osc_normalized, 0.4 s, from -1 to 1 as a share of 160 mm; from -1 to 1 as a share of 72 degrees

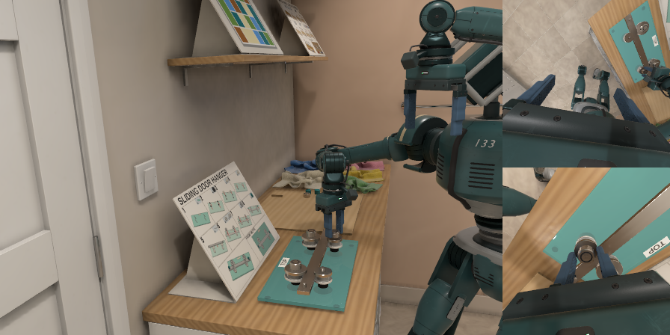R 380 -217 80, 1 1 -100, 96 27 1, 38. L 389 148 434, 0 0 -100, 0 -100 0, 110. Base. Camera 1065 803 570, -38 -90 -23, -92 40 -5

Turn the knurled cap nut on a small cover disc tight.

[-0.001, -0.002, 0.000, -0.006, -0.006, 0.661, 0.31, 0.000, 0.000, 0.000, 0.000, 0.000, 0.000, -1.00, 0.000, 0.000, 0.000]
